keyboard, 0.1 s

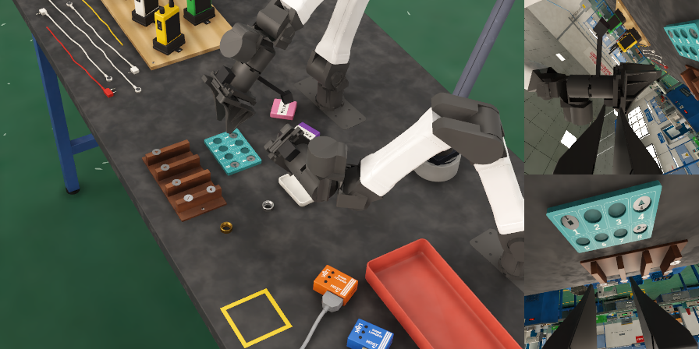R -66 1270 1399, -58 76 -31, 47 0 -88, 44. L 57 1196 1284, -48 -3 88, -70 62 -36, 16. Camera 2207, 1 71 70, 100 -1 0

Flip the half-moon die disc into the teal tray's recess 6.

R> a3 s18 q1 x1 L> d1 r2 w1 k5 j10 x1
